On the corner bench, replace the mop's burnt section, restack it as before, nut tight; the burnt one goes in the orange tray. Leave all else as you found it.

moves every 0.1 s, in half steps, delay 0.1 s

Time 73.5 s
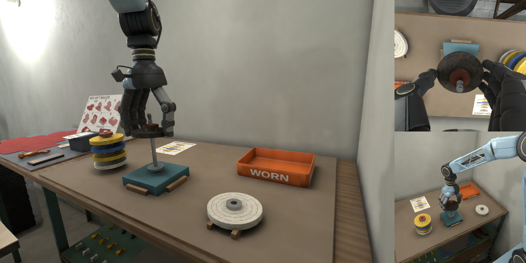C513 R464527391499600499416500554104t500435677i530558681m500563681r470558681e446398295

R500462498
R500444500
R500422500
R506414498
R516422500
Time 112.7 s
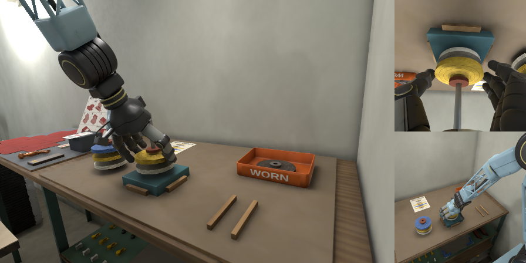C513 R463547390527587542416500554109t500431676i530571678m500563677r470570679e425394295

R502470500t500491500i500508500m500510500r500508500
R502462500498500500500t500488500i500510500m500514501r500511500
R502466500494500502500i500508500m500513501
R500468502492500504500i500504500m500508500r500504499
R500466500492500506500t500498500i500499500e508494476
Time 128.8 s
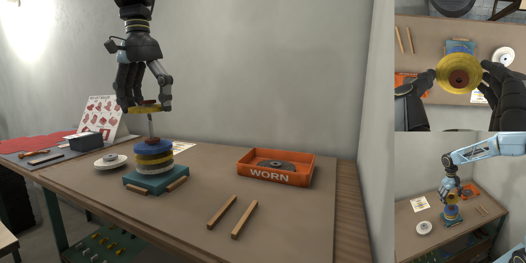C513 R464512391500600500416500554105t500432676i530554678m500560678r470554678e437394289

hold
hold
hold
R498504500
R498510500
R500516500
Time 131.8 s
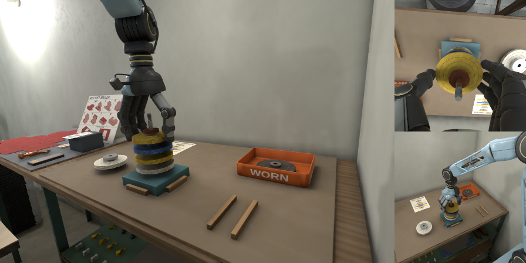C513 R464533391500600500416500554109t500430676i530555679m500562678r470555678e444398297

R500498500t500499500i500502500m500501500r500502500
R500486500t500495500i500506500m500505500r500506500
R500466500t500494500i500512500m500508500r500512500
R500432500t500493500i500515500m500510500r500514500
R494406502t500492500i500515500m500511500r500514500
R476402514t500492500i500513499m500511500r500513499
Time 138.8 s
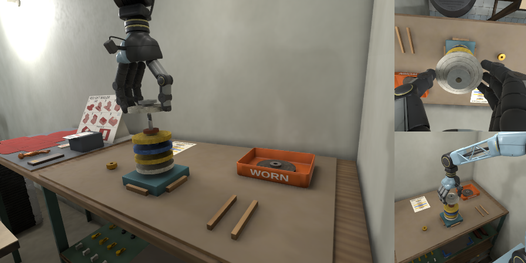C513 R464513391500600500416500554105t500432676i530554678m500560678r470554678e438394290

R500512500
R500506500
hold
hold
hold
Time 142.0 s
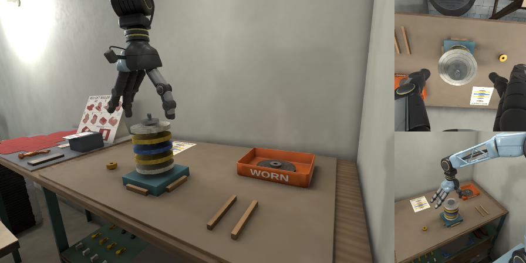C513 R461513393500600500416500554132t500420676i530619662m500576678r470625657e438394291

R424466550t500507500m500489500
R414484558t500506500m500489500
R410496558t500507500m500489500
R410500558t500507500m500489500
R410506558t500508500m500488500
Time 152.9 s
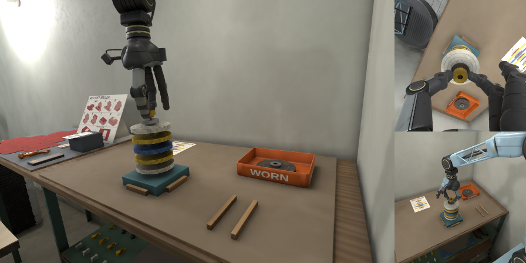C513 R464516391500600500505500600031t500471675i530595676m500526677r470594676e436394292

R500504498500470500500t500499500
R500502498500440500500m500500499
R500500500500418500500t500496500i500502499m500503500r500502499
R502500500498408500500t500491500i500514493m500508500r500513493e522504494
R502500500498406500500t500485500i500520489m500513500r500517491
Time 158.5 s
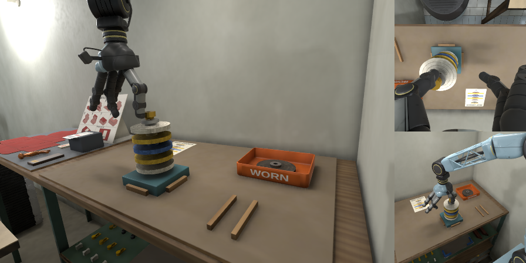C513 R446516397500600499420500560089t500442676i530625657m500555678r470625657e439396294

R532500556t500503501
R550502536t500498500
R558500514t500495500
R564500488t500492500
R566500468t500489500
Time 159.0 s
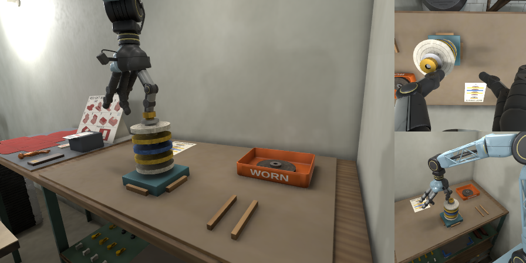C513 R456516405500600500419500558080t500452676i530625657m500555678r470625657e445400300

R540502442t500487500
R510500430t500489500
R502498442t500498500
R514500464t500502500
R524502484
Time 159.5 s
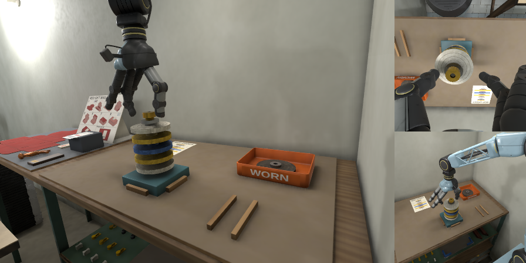C513 R462516392500600500419500558091t500440676i530625657m500555678r470625657e442395290

R516500492
R508498494
hold
hold
hold
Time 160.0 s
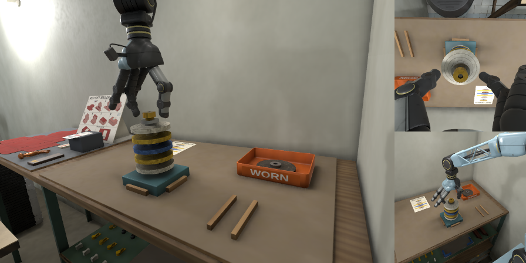C513 R464516391500600500419500558089t500442676i530625657m500555678r470625657e442395290

hold
R500500500500484500500t500502500m500497500
R500500500500466500500t500506500m500493500
R500502500500442500500t500509500m500490500
R500502500500424500500t500511500m500489500
R500502500500414500500t500511500m500488500
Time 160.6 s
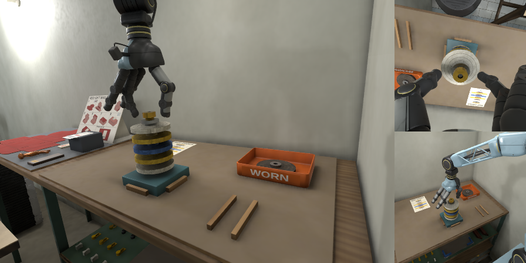C513 R464517391500600500403500526073t500449676i530625657m500546678r470625657e444396289

R500500500500414500500t500511500m500488500
R500500500500424500500t500512500m500488500
R500500500500438500500t500512500m500488500
R500502500500464500500t500512500m500488500
Rt500512500m500494500
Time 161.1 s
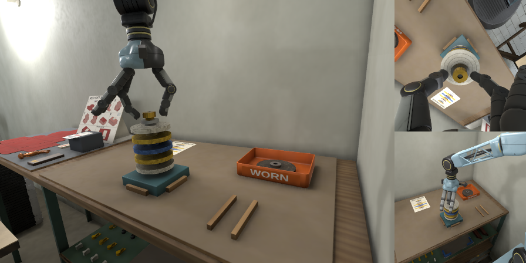C513 R464517391500600500406500467040t500465676i530625657m500529678r470625657e448397288

R500500500t500506500m500494500
Rt500506500m500499500
Rt500503499m500494498r500499501
R500500500500504500500t500508497i500497503m500487495r500495505
R500500500500520500500t500512496i500493506m500480493r500493506
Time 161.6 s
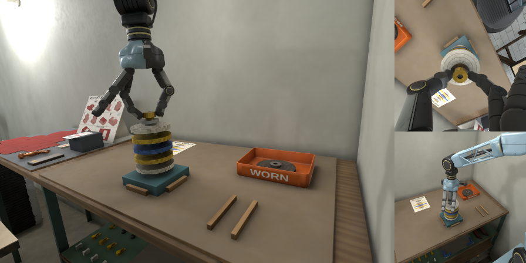C513 R464517391500600500405500467031t500471676i530624657m500526678r470624658e448397288

R500500500500540500500t500513496i500491508m500479493r500493506
R500498500500566500500i500492506r500492506
R500498500500584500500i500492506r500492506
R500498500500594500500i500493505r500492506
R500498500500594500500i500497502r500492505
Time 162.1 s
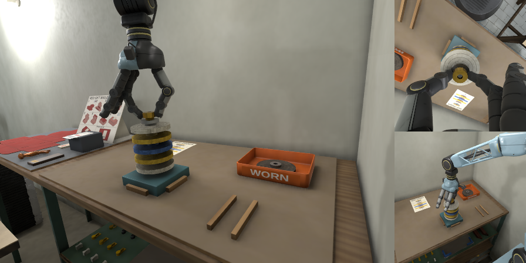C513 R464517391500600500405500533030t500472676i530608671m500525678r470611668e444396289

R500498500500594500500r500492505
R500498500500594500500r500493504
R500498500500592500500r500492504
R502498498500592500500
R500498498500592500500r500494503
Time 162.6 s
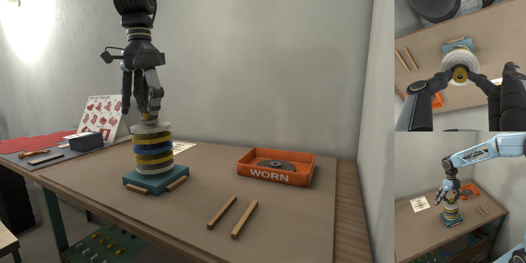C513 R464517391499600500452500588030t500472676i530605672m500525678r470600674e439395291

R500498498500592500500t500512496r500494503
R500498498500590500500
R500498498500590500500
R500498498500592500500e492498502
R500498498500592500500
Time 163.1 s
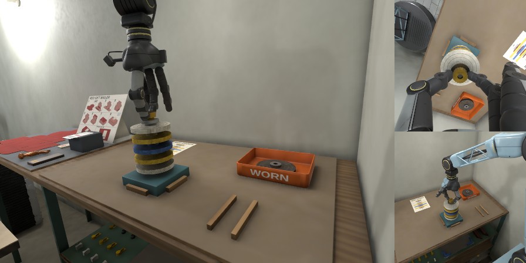C513 R464517391500600500537500593030t500472676i530605672m500525678r470595676e436394292

R500498498500592500500
R500498498500592500500
R500498498498592500500
R500498498498590500500
R500498498500590500500
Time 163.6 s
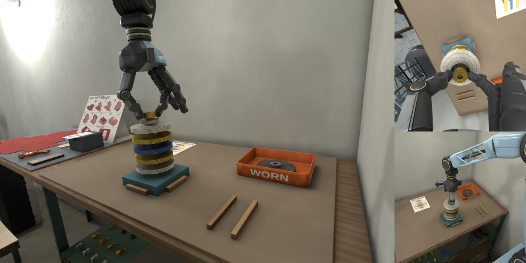C513 R464517391500600500593500538030t500472676i530605672m500525678r470595676e433394293

R500498498500592500500
R500498498500592500500
R500498498500592500500
R498498498500592500500
R498498498500592502500
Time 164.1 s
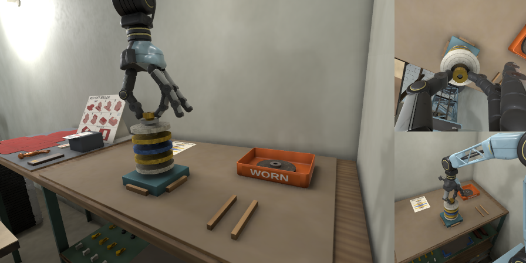C513 R464517391500600500591500459030t500472676i530605672m500525678r470595676e430394294

R498498498500590502500
R498498498500590500500
R498498498500592500500
R498498498500592500500
R498498498500588500500
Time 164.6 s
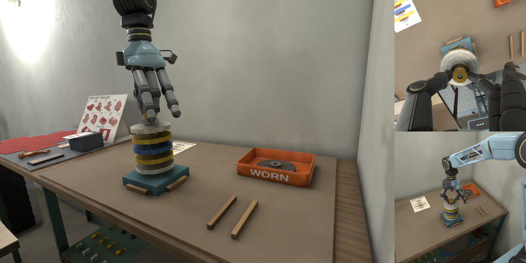C513 R465517391500600500534500406030t500471676i530605672m500525678r470595676e427394296

R498498500500580500500
R498496500500562500500
R498496500500532500500
R498498500500510500500
hold
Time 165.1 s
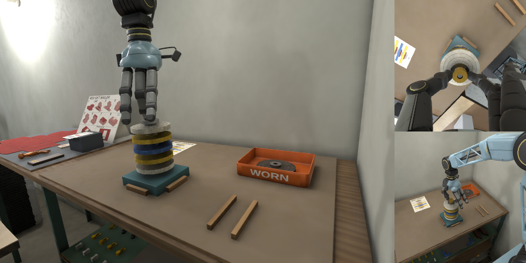C513 R464517391500600499499499400030t500471676i530605672m500525678r470595676e425394296

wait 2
R498496500t500507498i500502499m500489497
R498494500t500501500i500501500m500499500
Rt500499500m500501500
hold
Rt500499499m500500499
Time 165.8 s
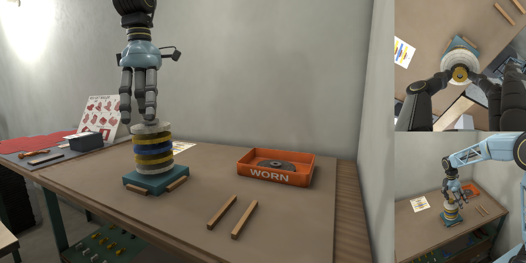C513 R464517391500600499499499400034t500470676i530605672m500527679r470595676e425394296

Rm500500499
Rt500495500i500502499m500504500r500502499
R502496500t500492500i500509494m500509500r500515492
R502484500t500490500i500510493m500512500r500522487
R500468498t500489500i500515489m500512500r500522485
R498438494t500488500i500510492m500511500r500515489
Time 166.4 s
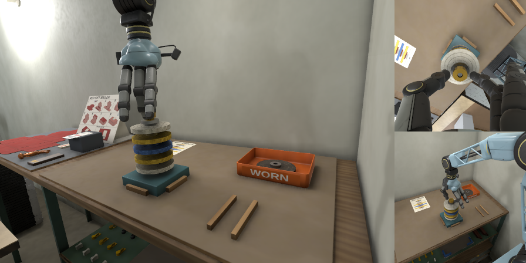C513 R464515391500600499499499400051t500462676i530612667m500537678r470611668e424393295

R494416486t500488500i500509493m500511500r500510492
R486414464t500487500i500505496m500511500
R476428440t500487500i500505496m500511500r500503497
R470448422t500488500i500503497m500511500
R468460418t500493500i500503497r500501499
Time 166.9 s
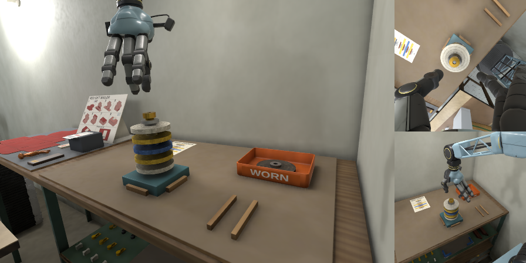C513 R460495380500600500499500400087t500443676i530623659m500554679r470623658e419389278

R474476434t500496500i500502498
R482484454
R492494478
hold
hold
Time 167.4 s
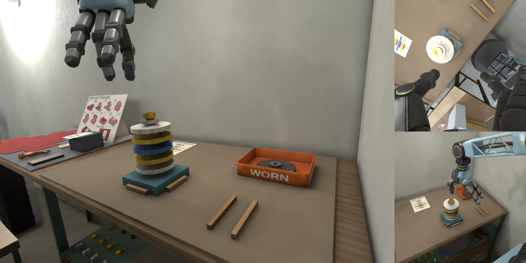C513 R456491370500600500499500400095t500440676i530624657m500558679r470624657e416387267

hold
hold
hold
hold
hold
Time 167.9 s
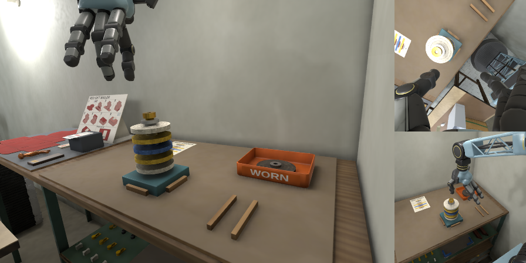C513 R456491370500600499499499400095t500440676i530624657m500558679r470624657e416387267

hold
hold
hold
hold
hold
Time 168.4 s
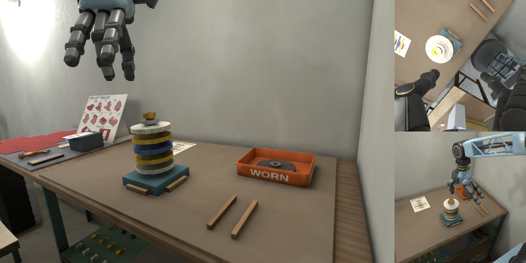C513 R456491370500600499499499400095t500440676i530624657m500558679r470624657e416387267

done
